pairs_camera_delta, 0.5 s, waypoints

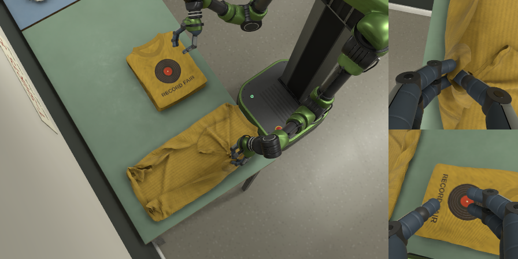R -60 -363 1854, -48 71 51, -74 -64 21, 34, tips 0 -26 145, 12 25 146, -12 25 146. L 175 129 1805, -34 52 78, -61 -76 24, 0, tips 0 6 146, 12 -5 147, -12 -6 148. Base. Camera 2715, -1 -29 -96

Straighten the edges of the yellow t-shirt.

R: position x=+0 y=+0 z=+0 grip=+1 thumb thumb_x=+0 thumb_y=+0 thumb_z=+0 index index_x=+0 index_y=+0 index_z=+0 middle middle_x=+0 middle_y=-1 middle_z=+0 | L: position x=-49 y=-32 z=-10 rotation rx=-0.9 ry=-1.1 rz=+0.4 grip=+1 thumb thumb_x=+0 thumb_y=-26 thumb_z=-15 index index_x=+0 index_y=+19 index_z=-10 middle middle_x=+0 middle_y=+23 middle_z=-12 | base forward=-1 left=+0 turn_left=+0.0
